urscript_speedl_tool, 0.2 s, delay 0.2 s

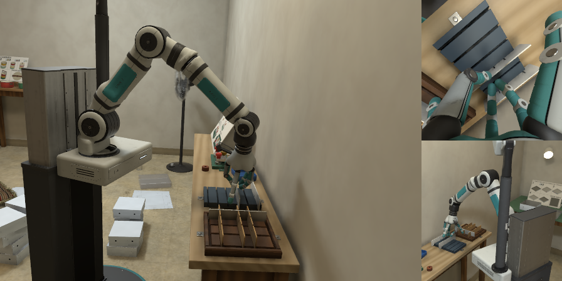R 135 474 1121, -1 96 27, 100 0 3, 12, tips 0 -14 146, 112 -36 129, 8 12 147, -8 12 147, -112 -36 129. Base. Camera 551, 2 27 96, 100 -7 0

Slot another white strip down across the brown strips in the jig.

speedl(in_tool([-0.016, 0.002, 0.052, 0.00, 0.00, 0.00]), a=5)
rq_move(235)
set_thumb([0.000, 0.000, 0.000])
set_index([0.000, 0.000, 0.000])
set_middle([0.000, 0.000, 0.000])
set_ring([0.000, 0.000, 0.000])
set_little([0.000, 0.000, 0.000])
set_base([0.000, 0.000, 0.00])
